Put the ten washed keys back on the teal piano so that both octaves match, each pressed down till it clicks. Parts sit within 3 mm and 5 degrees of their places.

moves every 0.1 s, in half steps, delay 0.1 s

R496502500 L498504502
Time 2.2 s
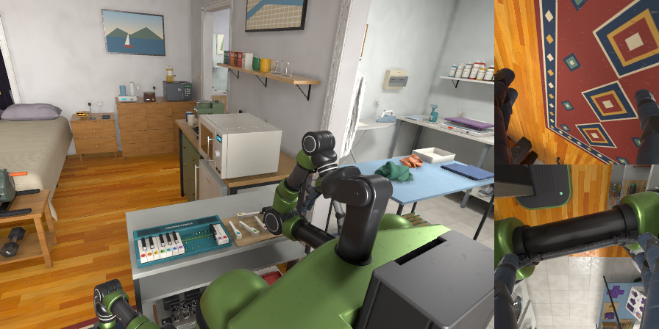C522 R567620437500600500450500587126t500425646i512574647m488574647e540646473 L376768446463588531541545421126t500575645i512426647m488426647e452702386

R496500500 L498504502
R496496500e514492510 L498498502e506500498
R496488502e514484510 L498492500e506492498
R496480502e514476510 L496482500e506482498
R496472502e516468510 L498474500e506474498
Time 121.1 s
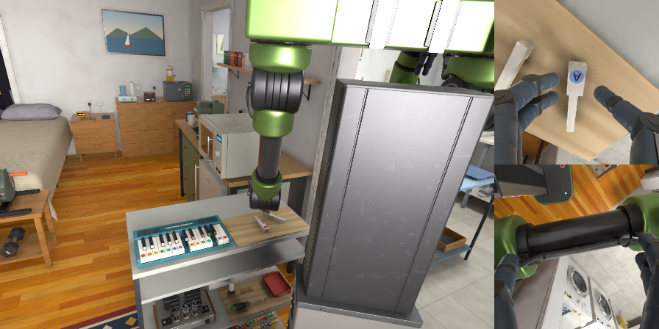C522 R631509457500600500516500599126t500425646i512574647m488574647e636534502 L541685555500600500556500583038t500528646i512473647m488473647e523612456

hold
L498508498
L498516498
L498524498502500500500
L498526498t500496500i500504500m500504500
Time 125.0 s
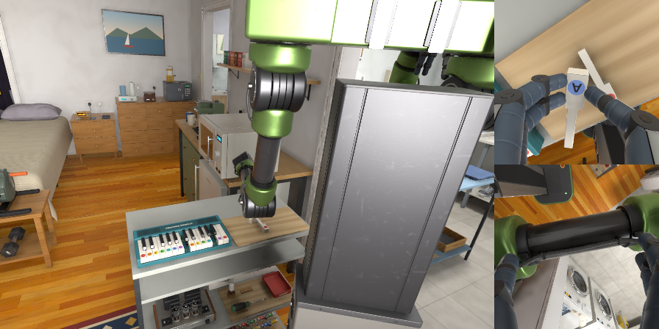C522 R631509458500600500516500599126t500425646i512574647m488574647e636534502 L519671534498598519593509465018t500517644i512482646m488482646e517615444

L439494431534608538500
L439504431530604546500
L439512431520602550500
L437514433508600552500
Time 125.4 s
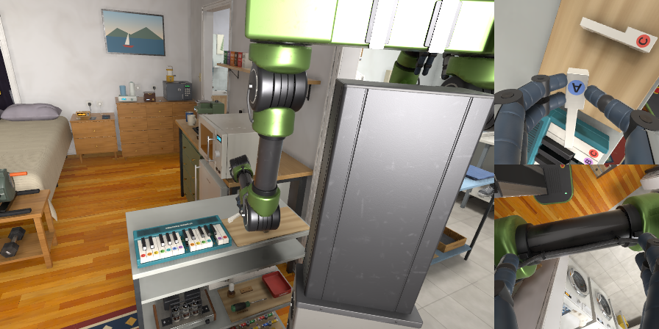C522 R631509457500600500516500599126t500425646i512574647m488574647e636534502 L508671524495591540550537422018t500517644i512482646m488482646e519617430

L437514435494598552500
L437512437482596550500
L435508439472596544500
L435506439464598538500
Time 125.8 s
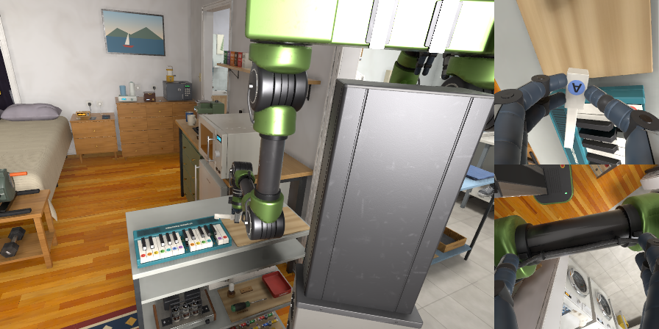C522 R631509457500600500516500599126t500425646i512574647m488574647e636534502 L497673513493592538488537408018t500517644i512482646m488482646e520617423

L433502439460598530500
L433502439458598524500
L435502441460596512500
L440504445460590504500
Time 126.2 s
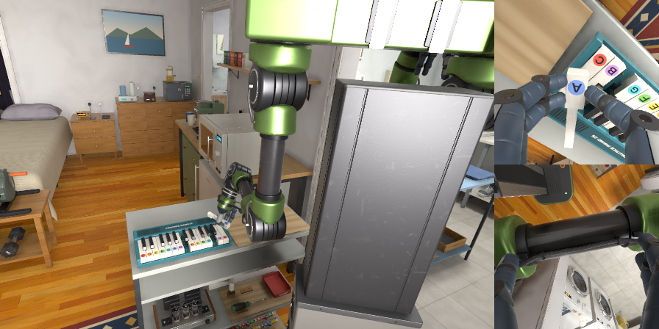C522 R631509457500600500516500599126t500425646i512574647m488574647e636534502 L485674502499599516429510431018t500517644i512482646m488482646e521617422

L448506454468576498500
L460510466478558498500
L474514478488538498500
L486516486494520500500
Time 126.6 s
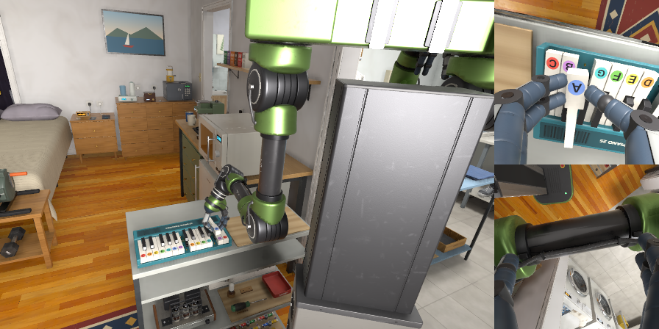C522 R631509457500600500516500599126t500425646i512574647m488574647e636534502 L478676496504600503410505457018t500517644i512482646m488482646e522617421

L496514494
L500510496
L500506498
L500502498
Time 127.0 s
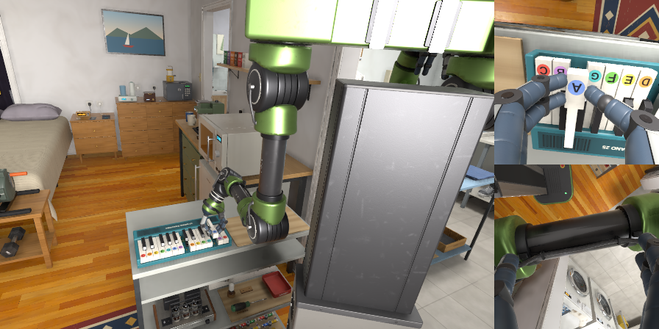C522 R631509457500600500516500599126t500425646i512574647m488574647e636534502 L478678496504600502409504458018t500517644i512482646m488482646e522616421

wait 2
L500500498
L500502500500500502500
L500506500
L500512500
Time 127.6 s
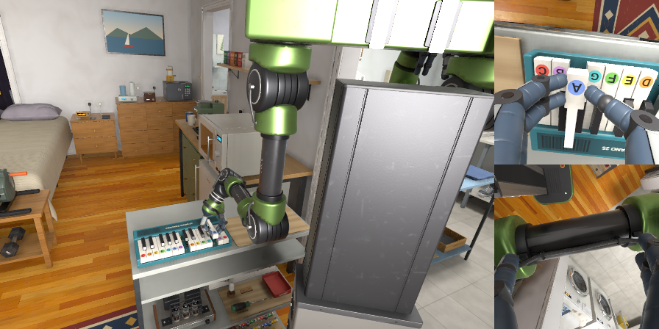C522 R631509457500600500516500599126t500425646i512574647m488574647e636534502 L478679496503600502409503458018t500517644i512482646m488482646e522616421

L500516498
L500516498
L500516498
L500514498
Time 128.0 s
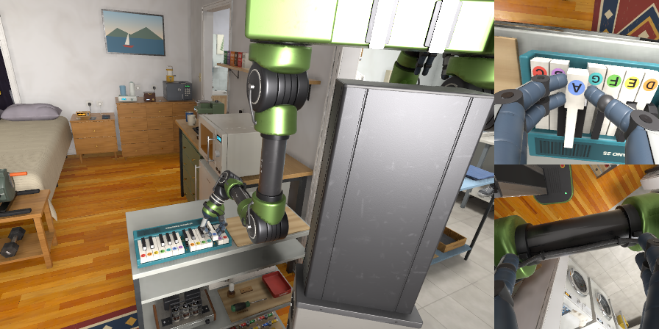C522 R631509457500600500516500599126t500425646i512574647m488574647e636534502 L478682496503600502409503458018t500517644i512482646m488482646e522617421

hold
hold
hold
L502502496
L502506496498500500500
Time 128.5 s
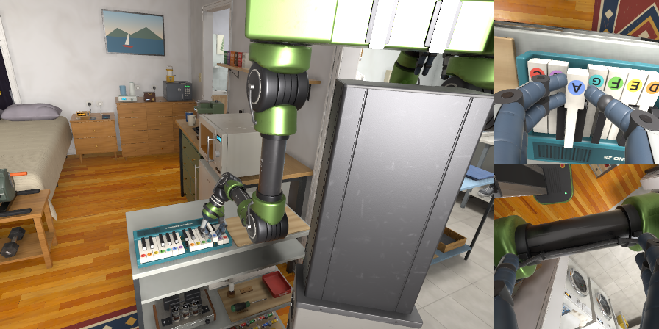C522 R631509457500600500516500599126t500425646i512574647m488574647e636534502 L478683496503600502409503458018t500517644i512482646m488482646e522617421

L502508496
L502506498t500493498i500508498m500507498
Lt500498499i500503499m500502499
Lt500501500i500499500m500499500
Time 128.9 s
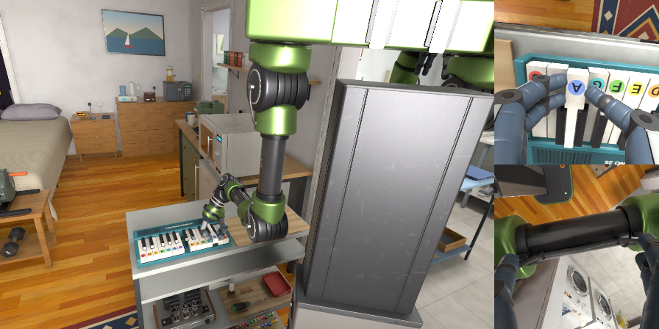C522 R631509458500600500516500599126t500425646i512574647m488574647e636534502 L478685496503600501409503458019t500518644i512482646m488482646e521617422

Lt500502500i500498500m500498500
Lt500502500i500497500m500497500
hold
Lm500499500
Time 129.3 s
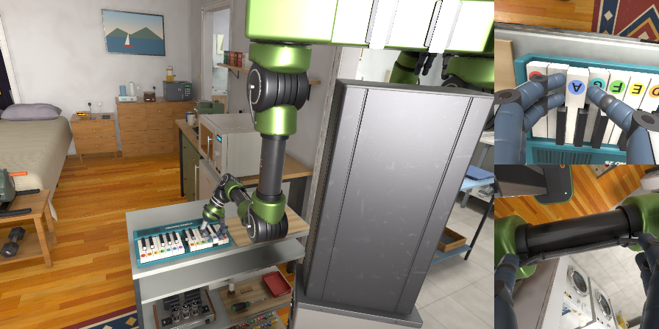C522 R631509457500600500516500599126t500425646i512574647m488574647e636534502 L478685496503600501409503458024t500520645i512480646m488479646e521617422

Lt500502500i500499500m500499500
Lt500503500i500499500
L500496500496502498500t500503500i500499500
L498492502490502498500t500497501i500504500m500503501
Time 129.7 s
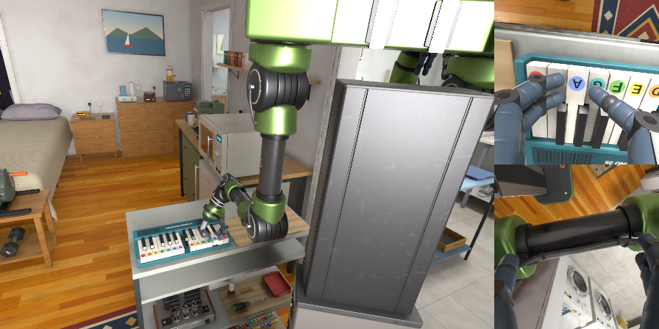C522 R631509457500600500516500599126t500425646i512574647m488574647e636534502 L478684496503600500409503459028t500523645i512478646m488478646e521617422

L498490504486502498500t500497501
L498490506484502498500m500504500
L500496504t500495500i500504500m500505500
L500500502494500500500t500495500i500504500m500506500
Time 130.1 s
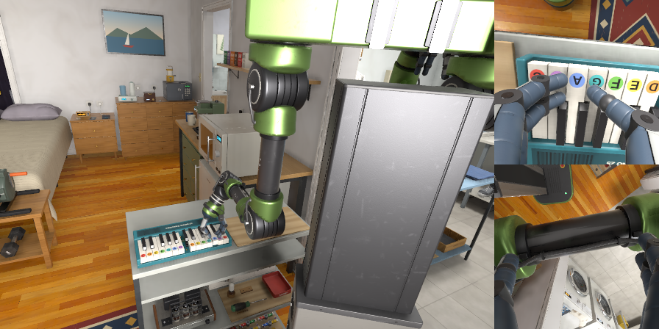C522 R631509458500600500516500599126t500425646i512574647m488574647e636534502 L478683497504600492409501460020t500519646i512483646m488482647e520617427

Lt500495500i500504500
Lt500495500i500505500m500505500
Lt500496500i500504500m500501500
Lt500498499i500501500m500503499
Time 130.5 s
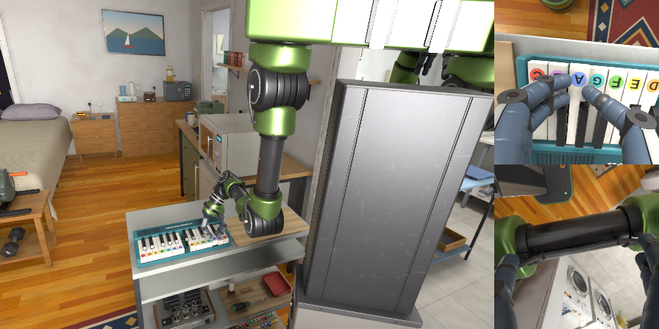C522 R631509457500600500516500599126t500425646i512574647m488574647e636534502 L478683497504600491409500459009t500513646i512488646m488486647e519617427

Lt500496498i500502499m500505498
Lt500497498
Lt500495498i500504499m500507498
Lt500494498
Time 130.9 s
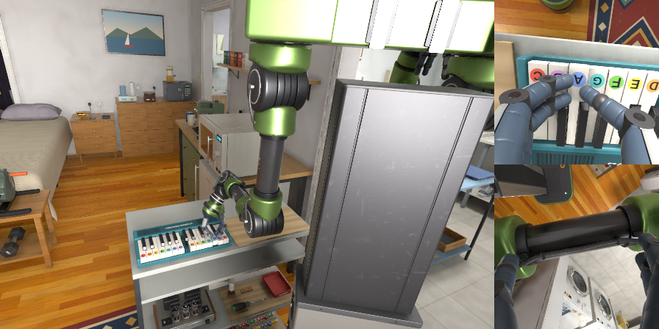C522 R631509457500600500516500599126t500425646i512574647m488574647e636534502 L478683497504600491409500459006t500511644i512490646m488488646e519617427

L500500496t500494498i500504499m500507498
L500498494t500493498i500503499
Lm500509497
L500500494t500493497i500502499m500510496
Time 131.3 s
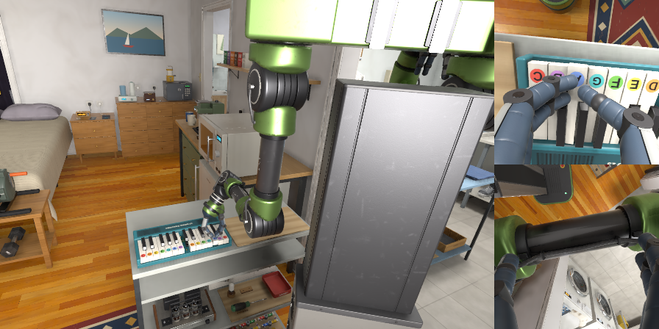C522 R631509458500600500516500599126t500425646i512574647m488574647e636534502 L478683496504600491409500459003t500510644i512493645m488486647e520617427

L500500498t500492497i500502499m500511496
Lt500493497
L500500500t500494497m500510496
Li500499500
Lt500495498
L500500502m500509497
Lt500494497m500510496
Li500501500
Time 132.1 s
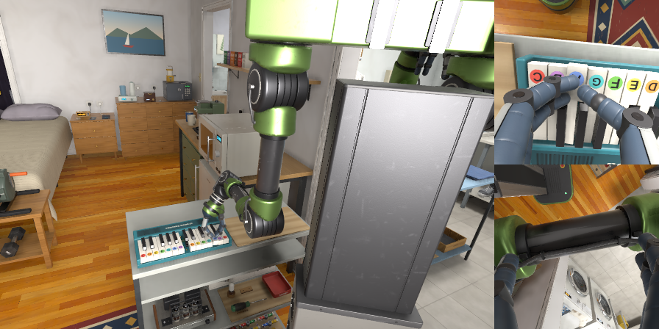C522 R631509457500600500516500599126t500425646i512574647m488574647e636534502 L478683496504600491409500459003t500510644i512494644m488486647e519617427

hold
Lt500493497m500511496
Lt500492497
hold
Lt500494497i500499500m500509496
Lt500502499i500493501m500502498
Lt500511501i500485502m500494499
